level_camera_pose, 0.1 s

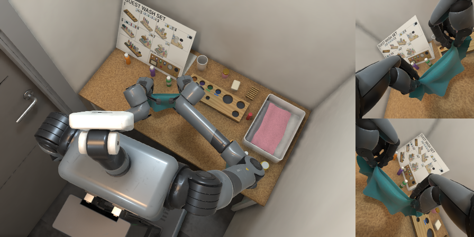R 22 1197 589, 0 100 -1, -22 0 98, 2, tips 14 38 123, 24 54 124, 6 58 125, -13 50 121. L -128 1197 582, 0 100 -1, -15 -1 -99, 0, tips 19 -41 122, 24 -58 125, 6 -55 124, -13 -50 121. Base. Camera 1408, 0 93 36, 100 0 0
R506799397500600499478500598002t500500500i500500500m500500500r500500500 L468799395500600499485499401000t500500500i500500500m500500500r500500500 B500500500

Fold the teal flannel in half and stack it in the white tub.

R506799397500600499477500597000t508532484i498482491m500487494r500499499 Lt503471485i498522490m500508495 B500500499
